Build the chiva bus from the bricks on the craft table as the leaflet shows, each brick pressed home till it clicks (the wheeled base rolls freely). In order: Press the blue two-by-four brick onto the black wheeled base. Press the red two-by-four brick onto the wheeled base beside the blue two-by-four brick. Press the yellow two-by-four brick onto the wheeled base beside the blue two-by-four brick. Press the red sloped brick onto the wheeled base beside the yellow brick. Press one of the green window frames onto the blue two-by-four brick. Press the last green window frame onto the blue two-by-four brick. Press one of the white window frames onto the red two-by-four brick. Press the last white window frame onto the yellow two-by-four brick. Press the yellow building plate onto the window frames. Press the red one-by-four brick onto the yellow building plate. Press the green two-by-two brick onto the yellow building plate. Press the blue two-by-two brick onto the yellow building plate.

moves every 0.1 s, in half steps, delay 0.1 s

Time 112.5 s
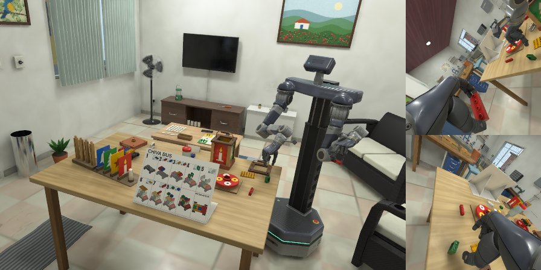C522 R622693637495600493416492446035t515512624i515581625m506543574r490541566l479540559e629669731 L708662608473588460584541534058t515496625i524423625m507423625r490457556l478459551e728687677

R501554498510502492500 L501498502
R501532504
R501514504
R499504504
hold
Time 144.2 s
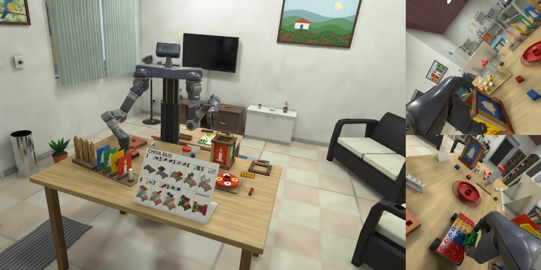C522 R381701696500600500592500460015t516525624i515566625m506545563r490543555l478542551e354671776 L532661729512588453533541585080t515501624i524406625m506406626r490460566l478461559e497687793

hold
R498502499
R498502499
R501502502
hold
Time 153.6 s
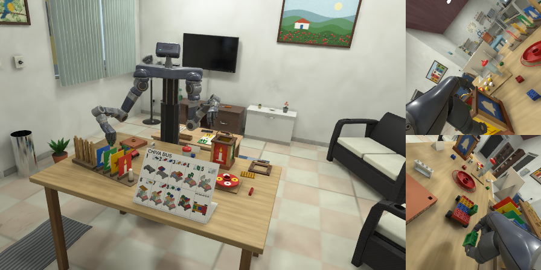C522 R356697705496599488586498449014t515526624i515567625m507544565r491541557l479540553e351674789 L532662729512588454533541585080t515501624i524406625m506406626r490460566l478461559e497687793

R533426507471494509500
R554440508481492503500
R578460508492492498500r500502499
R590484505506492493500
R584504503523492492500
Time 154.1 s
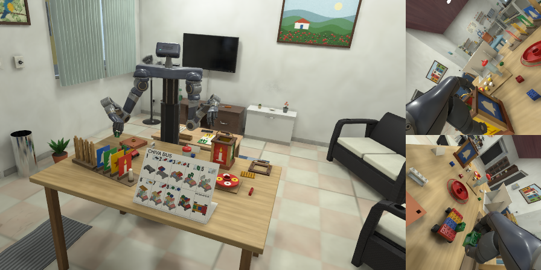C522 R370681706494595470589492455015t515526624i515567625m507545563r490542556l478541551e355677792 L532661729512588453533541585080t515501624i524406625m506406626r490460566l478461559e497687793

R570526502533494492500e489486464
R554548500535494495500e494488469
R535560499528496497500e504494478
R516558500519496499500
R504546501511498499500
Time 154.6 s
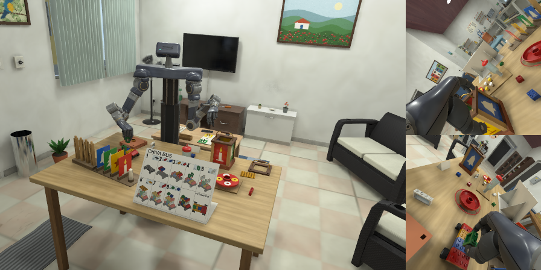C522 R386692707499600497591499459015t515526624i515567625m507545563r490543556l478541551e355675784 L532662729512588454533541585080t515501624i524406625m506406626r490460566l478461559e497687793

R499528502
R499512502
hold
hold
hold
R501506502500498500500
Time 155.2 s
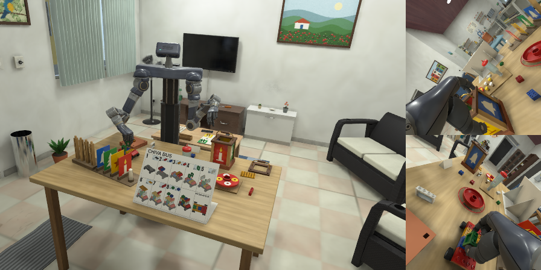C522 R386698707500600500591500459015t515526624i515567625m507545563r490543556l478541551e357676784 L532662729512588454533541585080t515501624i524406625m506406626r490460566l478461559e497687793

R501512502500496500500
R501512502
R499508502t500517495l500501500
hold
hold
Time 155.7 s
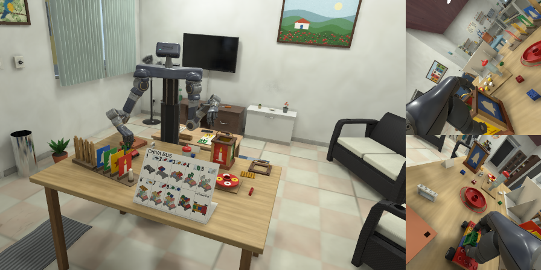C522 R386700707500600500592500461015t515526624i515567625m507545563r490543556l478542551e357677785 L532662729512588454533541585080t515501624i524406625m506406626r490460566l478461559e497687793

hold
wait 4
R502500501500502500500
R502504501500506500500
R501504502
R501502504
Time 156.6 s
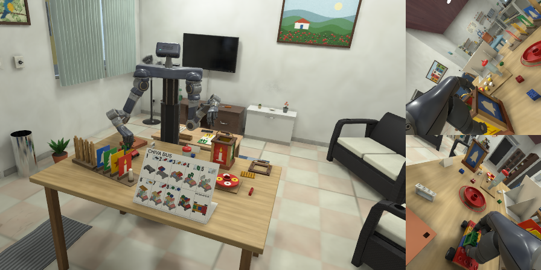C522 R386701707500600501591500458015t514526624i515567625m507545563r490543556l478542551e358677785 L532662729512588454533541585080t515501624i524406625m506406626r490460566l478461559e497687793

R499500502
R499500498
R500500500
R503502505
R501502504
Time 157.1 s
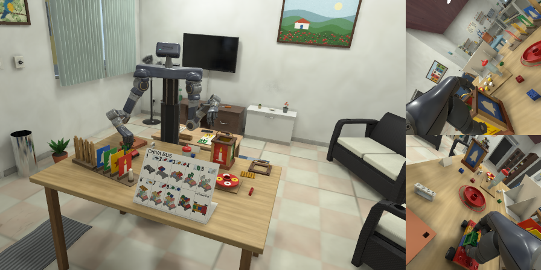C522 R386701707500600501591500458015t514526624i515567625m507545563r490543556l478542551e358677785 L532662729512588453533541585080t515501624i524406625m506406626r490460566l478461559e497687793

R498500499
R498502499
hold
R501502504
hold
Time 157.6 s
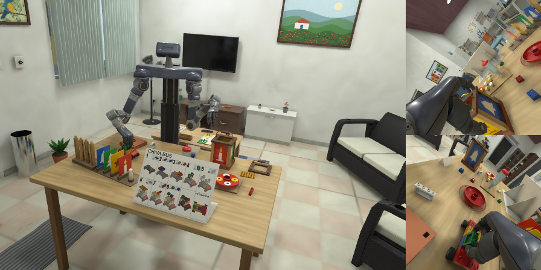C522 R386702707500600500591500458015t514526624i515567625m507545563r490543556l478542551e358677785 L532662729512588453533541585080t515501624i524406625m506406626r490460566l478461559e497687793

hold
hold
R499506502t502520494i503480494
R499510502t503521494
R499512502i504479493
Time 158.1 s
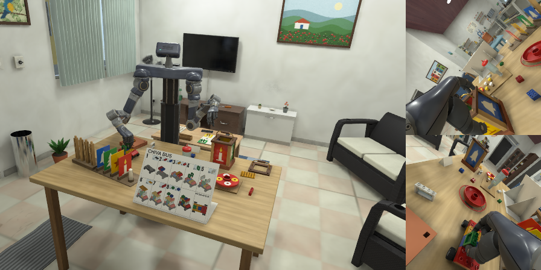C522 R386702707500600500591500458014t514526624i515567625m507545563r490543556l478542551e358677786 L532662729512588453533541585080t515501624i524406625m506406626r490460566l478461559e497687793

R499512502
Rt502521494
hold
hold
R501516502t502525492i503476492
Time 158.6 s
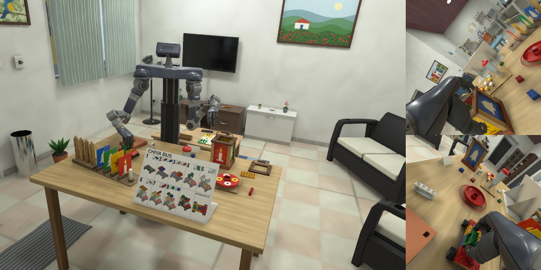C522 R386703707500600500591500458014t515526624i516567625m507545563r490543556l478542551e358677786 L532662729512588453533541585080t515501624i524406625m506406626r490460566l478461559e497687793

R501520502t503526491i504475491
R499520504
Ri503474491
hold
hold
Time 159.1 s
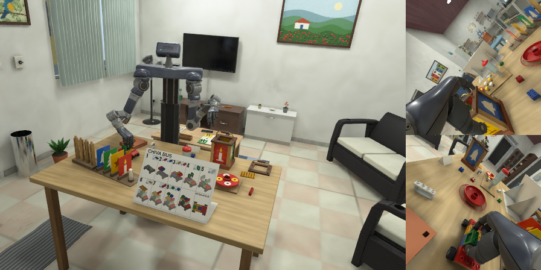C522 R386703707500600500591500458014t514527623i516567625m507545563r490543556l478542551e359678786 L532662729512588453533541585080t515501624i524406625m506406626r490460566l478461559e497687793

R499508502t503520495i503480494
R499502502t502507499i502493499
Rt501499500i501501500
Rt501498500i501502500
R499502502t500497500i500503500
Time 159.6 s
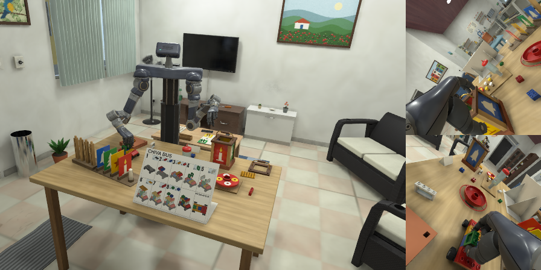C522 R386703707500600500591500459016t514525624i516568625m507545563r490543556l478542551e359678786 L532662729512588454533541585080t515501624i524406625m506406626r490460566l478461559e497687793

Rt500496500i500504500
R499496502t501492500i500509500m500499505r500498503l500498503
R499490502i500507500m500498507r500497504l500499503
R499472502m500499509r500499505l501498506
R499454502r500499503l501499503
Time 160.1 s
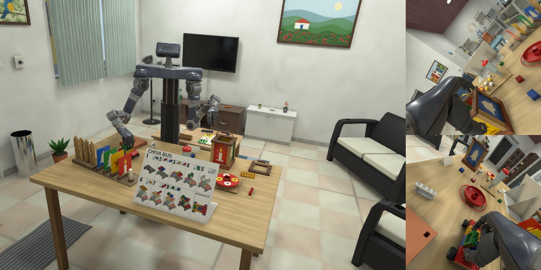C522 R386702707500600501591500458028t515517624i516577625m507543568r490541559l478541553e358678786 L532661729512588453533541585080t515501624i524406625m506406626r490460566l478461559e497687793

R501448502m499501504l501498504
R501450502r500500502
R501470502r500500502l500499502
R499490502i499501500m500500501r500500502l500500502
Rr500500502
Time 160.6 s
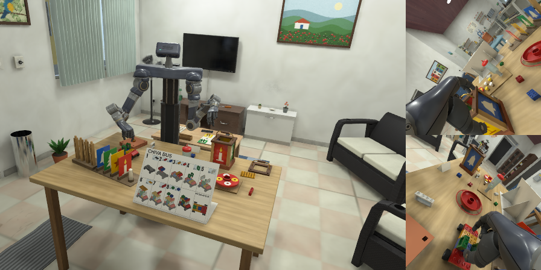C522 R386691707500600500591500458030t515516624i515578625m506544574r490540563l478539558e355675782 L532662729512588453533541585080t515501624i524406625m506406626r490460566l478461559e497687793

Ri500501500r500500502
R502492501r500500502
R502460501e481484485
R499432502
R499450504
R501482502
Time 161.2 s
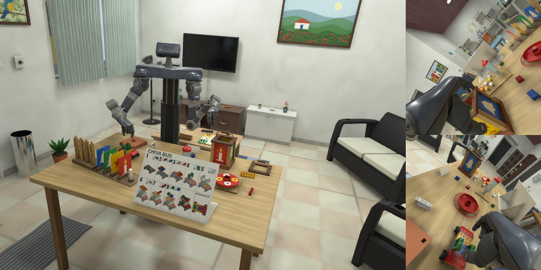C522 R386682707500600500591500458030t515516624i515579625m506544574r490540566l478539559e352671779 L532662729512588454533541585080t515501624i524406625m506406626r490460566l478461559e497687793

hold
hold
B499501499
B495505490
B487513474
B479521457
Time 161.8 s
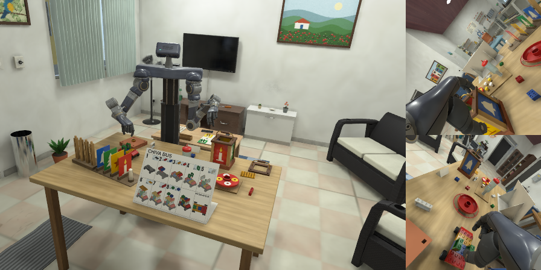C522 R385681708500600501590500457030t515516624i515579625m506544574r490540566l478539559e352671779 L531662728512588453534541585080t515501624i524406625m506406626r490460566l478461559e498687793

B473528445
B470532439
B470532438
B473528444
B479522456
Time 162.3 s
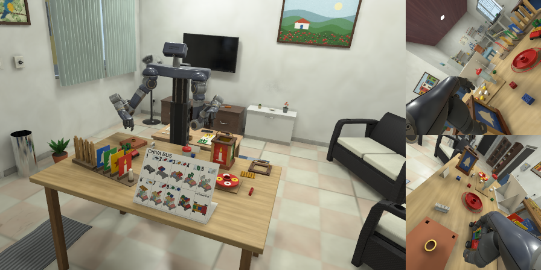C522 R381681736500600500580500440030t515516624i515579625m506544574r490540566l478539559e362671812 L528661726502588452550541576080t515501624i524406625m506406626r490460566l478461559e508687796

B487514472
hold
hold
hold
hold
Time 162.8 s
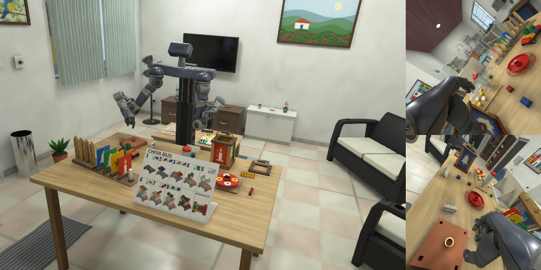C522 R380681747500600500574500433030t515516624i515579625m506544574r490540566l478539559e368671825 L526662724497588452557541571080t515501624i524406625m506406626r490460566l478461559e512687796

hold
R505496505
hold
hold
hold
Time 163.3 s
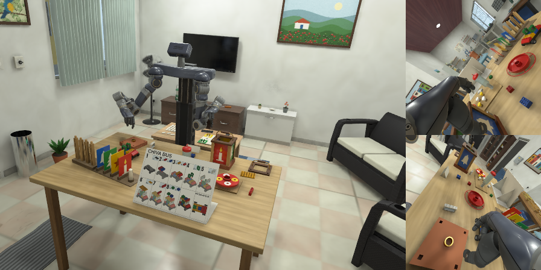C522 R380681747500600500574500433030t515516624i515579625m506544574r490540566l478539559e368671825 L526661724497588452557541571080t515501624i524406625m506406626r490460566l478461559e512687796

hold
R514502502495508503500t500494500i500505500
R529504501489516503500t500486500i500513500
R539506502485524502500t500481500i500518500
R545508502481528503500
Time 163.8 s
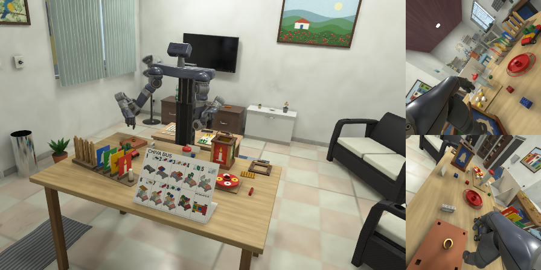C522 R383682747499600497570498429038t515511624i515584625m506544574r490540566l478539559e372674827 L525662724497588452557541571080t515501624i524406625m506406626r490460566l478461559e512687796

R547510502479530501500t500492500
R548510500478530498500
R548510500478530496500
R548510500479530494500
R550510499486530492500
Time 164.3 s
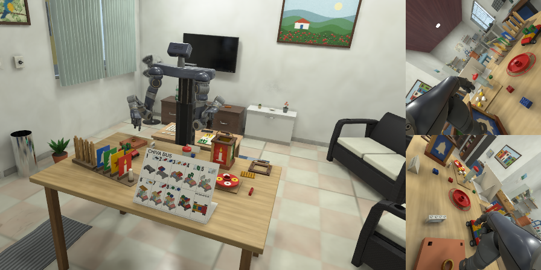C522 R395685746496597478547483413059t515496624i515597625m506544574r490540566l478539559e396685837 L526662724497588452557541571080t515501624i524406625m506406626r490460566l478461559e512687796

R554510498495532488500
R554512498500534485500
R552514497502534486500
R547514496509532490500
R545516495517530490500
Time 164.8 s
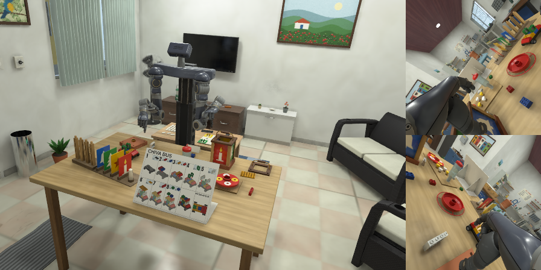C522 R410688744499596473515474405059t515496624i515597625m506544574r490540566l478539559e421687845 L526662724497588452557541571080t515501624i524406625m506406626r490460566l478461559e512687796

R539522494519530491500
R535528495520530493500
R532534496520530495500
R524538496519530497500
R515538498515524500500e457492460
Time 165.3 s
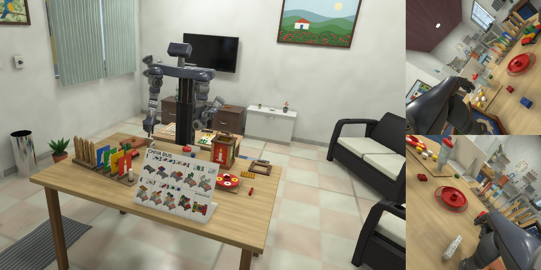C522 R420695743500600491486491401059t515496624i515597625m506544574r490540566l478539559e404687837 L526662724497588452557541571080t515501624i524406625m506406626r490460566l478461559e512687796

R506536500510518501500e481496478
R501528502
R499516502502502499500
R499508502
hold
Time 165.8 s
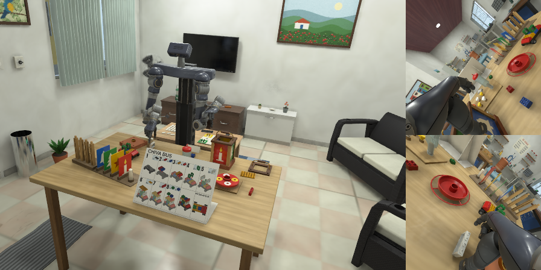C522 R422704743500600500473500404059t515496624i515597625m506544574r490540566l478539559e399686833 L526662724497588452557541571080t515501624i524406625m506406626r490460566l478461559e512687796

hold
hold
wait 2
R499498504
hold
hold
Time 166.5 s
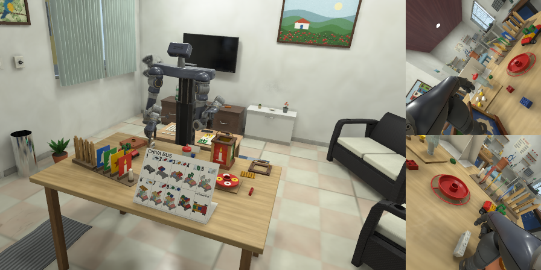C522 R422704743500600500473500404059t515496624i515597625m506544574r490540566l478539559e400686833 L526662724497588452557541571080t515501624i524406625m506406626r490460566l478461559e512687796

hold
R501516504t500505501i500496501
R500534506t500509501i500491501m500500498r500500498l500501498
R500540506t500504501i500497501m501500500r500500501l501500500
R499538504t500499500i500502500m500500501r500500501
R499532502i500504499m500500501l500500501
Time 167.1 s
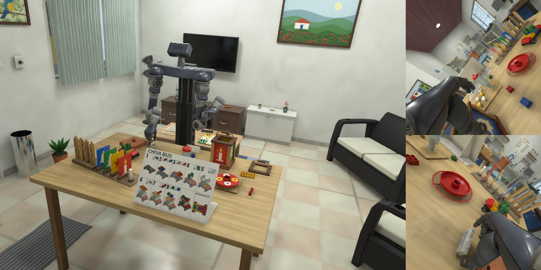C522 R423710744500600500473500404050t515502625i515591626m506544573r490540565l479539558e406687838 L526662724497588452557541571080t515501624i524406625m506406626r490460566l478461559e512687796

R499524502i500502499
R499514502
hold
hold
hold
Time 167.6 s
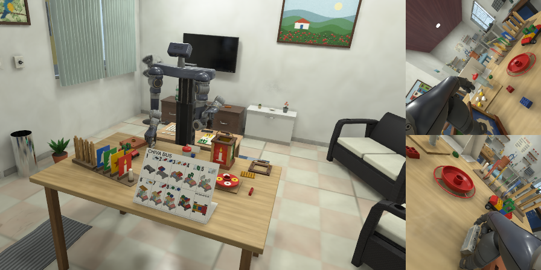C522 R423716744500600500473500404055t515499625i515595625m506544574r490540566l478539559e411687842 L526662724497588452557541571080t515501624i524406625m506406626r490460566l478461559e512687796

hold
Rt500503500i500495500 Lt500494500i500506500m500505500
hold
Ri500495500 Lt500494500i500506500m500505500
Rt500503500i500495500 Lt500494500i500506500m500505500
Ri500495500 Lt500494500i500506500m500505500
Rt500503500i500495500 Lt500495500i500506500m500505500
Rt500503500i500495500 Lt500495500i500505500m500505500
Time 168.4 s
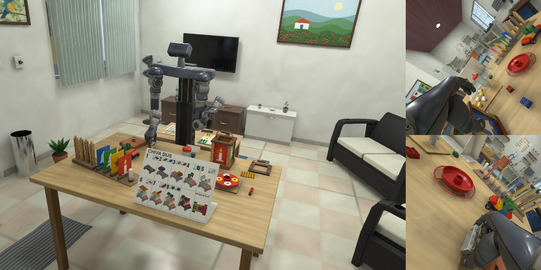C522 R423716744500600500473500404047t515503625i515587625m506544574r490540566l478539559e411687842 L526662724497588452557541571062t515492624i524415625m506414626r490460566l478461559e512687796

Ri500495500 Lt500495500i500505500m500505500
Rt500503500i500495500 Li500505500m500505500
Ri500495500 Lt500496500i500505500m500505500
Rt500505500i500494500m500500499r500500499 Lt500496500i500505500m500505500
Rt501513500i501487499m500500497r500500497l501500497 Lt500496500i500505500m500505500
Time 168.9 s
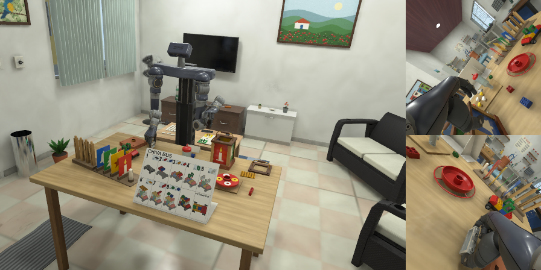C522 R423716744500600500473500404042t515506625i515582625m506544574r490540566l478539559e411687842 L526662724497588452557541571048t515485624i524423625m506421626r490460566l478461559e512687796

Rt501521499i502481497 Lt500496500i500504500m500505500
Rm500500497r500500497 Lt500496500i500504500m500506500
Rt501521498i502480497m500500497r500500497l501500498 Lt500496500i500504500m500506500
Rm500500497r500500497l501500498 Lt500496500i500504500m500506500
Rm500500497r500500497l500500498 Lt500496500i500504500m500506500
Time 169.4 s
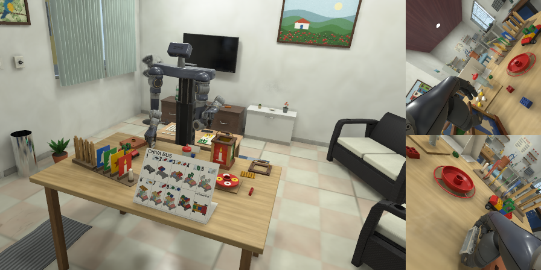C522 R423716744500600500473500404040t515507625i516580625m506544570r490540562l479539556e411687842 L526662724497588452557541571035t515480624i524430625m506430626r490460566l478461559e512687796

Rm500500497r500500497l500500498 Lt500496500i500504500m500506500
Lt500496500i500504500m500506500
Rm500500497r500501497l500501498 Lt500496500i500504500m500506500
Lt500496500i500504500m500506499
Rm500500497l500501498 Lt500496500i500504500m500506499
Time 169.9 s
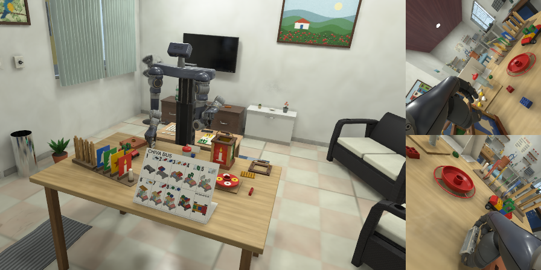C522 R423716744500600500473500404039t515507625i516580625m506544566r491540559l479540553e411687842 L526662724497588452557541571022t515474624i524436625m506439626r490460566l478461559e512687796

Lt500496500i500505500m500505500
Rt502521498m500501498r499501499l500501499 Lt500495500i500505500m500504500
Lt500495500i500505500m500504500
Lt500495500i500505500m500505500
Rr500502499l500501500 Lt499495500i500505500
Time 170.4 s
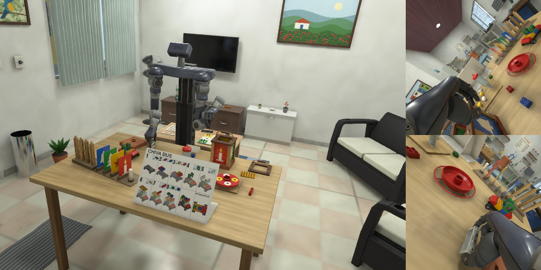C522 R423716744500600500473500404040t515507625i516580625m506545563r490542556l478541551e411687842 L526662724497588452557541571008t516468624i524443625m506446625r490460566l478461559e512687796

Lt499495500i500505500m500502500
Lt500495500i500504500
Lt500495500
R499492502 L485500500500502500500t500495500
R499482502 L460504494502506501500t500497499i499502499m500502499
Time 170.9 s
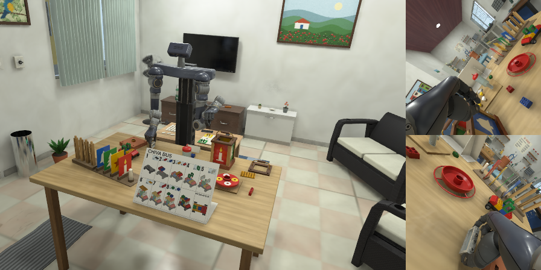C522 R423716744500600500473500404040t515507625i516580625m506545562r490543556l478542551e411687842 L526662724497588452557541571000t515461625i524449626m506450625r490460566l478461559e512687796

R499466502 L433508488504508501500t501491497i498505498m500505498r500500498l501500498
R498448501 L411512485506512502500t501491496r500500497
R499442502494502498500 L401512484506514502500t500496498i500502499m500502499r500500497l501500497
R499444504486502498500 L397512481505514503500t500497499r500500497
R498440506478502498500 L399512482505514505500r500500497l500500498
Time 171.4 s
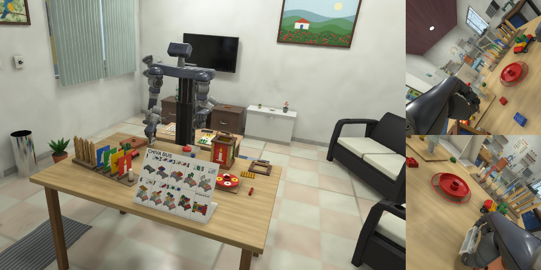C522 R422705743500600498472498404040t515507625i516580625m506545562r490543556l478542551e404687837 L506665720493590457563538568000t515459624i523450625m507450625r490460563l479461557e511687801

R497426503469502498500 L401512484503514505500r500499498l500499498
R487422495463504499500e579496546 L399512482503514505500
R471430484463504501500 L397514481503514505500
R458446472464504503500 L397514481501516504500
R448466463464504505500 L398514479501516504500
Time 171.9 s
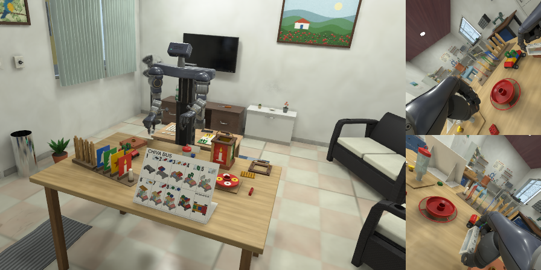C522 R419686741501595470470471409040t515507625i516580625m506545562r490543556l478542551e420687846 L478668716484591462570538560000t515459624i524450625m507450625r490459561l479460555e512687800

R436482454472504505500 L398514479503514505500
R425492445486506507500 L399512482503514505500
R419498437496506507500 L400512480503514505500
R420500435505506505500 L398514479503514505500
R425500439516506502500 L398514479503514505500
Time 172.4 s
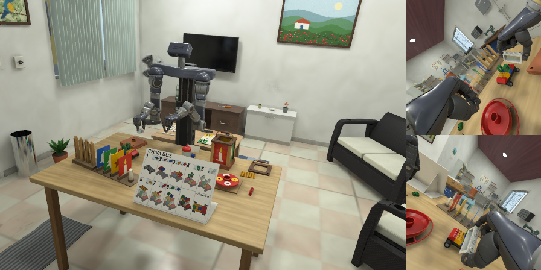C522 R401681726494588452468453418040t515507625i516580625m506545562r490543556l478542551e409687841 L449673710476592468577538551000t515459624i524450625m507450625r490459561l479460555e510686788

R430498442527506499500 L400512480503514505500
R436500446534504497500 L402512480502514507500
R440506447535504495500 L402512480504514507500
R446522453535504493500e442438421 L402516480505516505500
R456542462535502493500e462446434 L404522479505516505500
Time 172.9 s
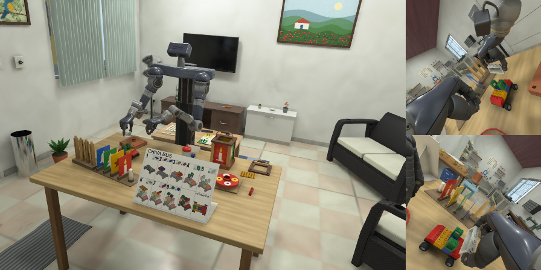C522 R381683711494597477464476410040t515507625i516580625m506545562r490543556l478542551e378674816 L420677705468591475582540542000t515459624i524450625m507450625r490459561l479460555e503682774

R469554475529502493500e484464452 L414540481504514507500
R487556488518502494500 L432562484502514507500
R499544498509502498500 L457572489502512507500
R501526502 L483568493502508507500
R503512503500500500500 L499552498501504504500
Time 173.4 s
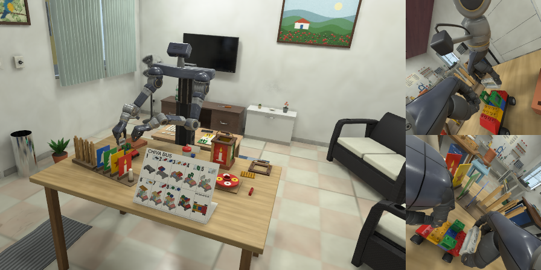C522 R374696705500600500461500408040t515507625i516580625m506545562r490543556l478542551e374667805 L398691701461591484585542531000t515459624i524450625m507450625r490459561l479460555e496677766

L502532499
L502514499
hold
hold
hold
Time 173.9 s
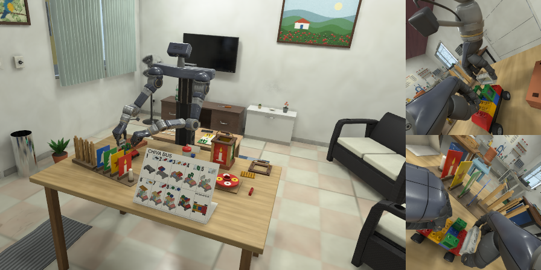C522 R374698705500600500461500408040t515507625i516580625m506545562r490543556l478542551e374667806 L397699701459590485585543530000t515459624i524450625m507450625r490459561l479460555e496677767

hold
hold
R502498501 L504496501
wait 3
R502504499 L504508501
R503510495 L508516502
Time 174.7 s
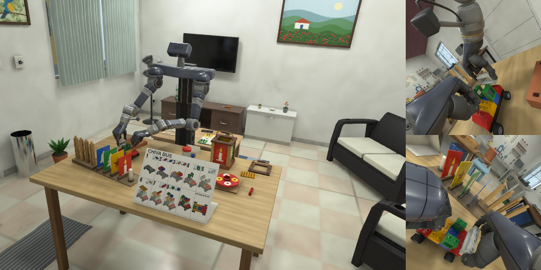C522 R374698705500600500461500408040t515507625i516580625m506545562r490543556l478542551e374667805 L398699701459590485585543530000t515459624i524450625m507450625r490459561l479460555e496677767

R503512497499502502500 L506520502
R500508500 L504520501
R499504502500500500500 L501516502
L501510502
R501498502 L501506502
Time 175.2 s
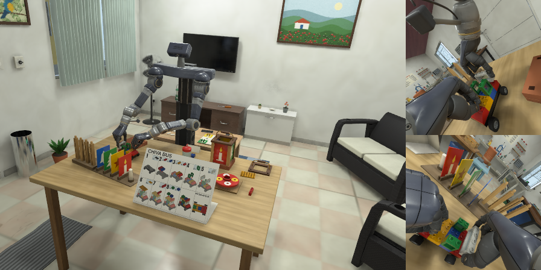C522 R374701704500600500461500408040t515507625i516580625m506545562r490543556l478542551e375667805 L399704701459590485585543530000t515459624i524450625m507450625r490459561l479460555e497678768

hold
L502500501t501494498i499503499m499503498
Lt501487495i498507498m499507497r500499499
Lt502481492i497509496m499509495r500499498l500500498
Lt501489496i498506498m499505497r500500497
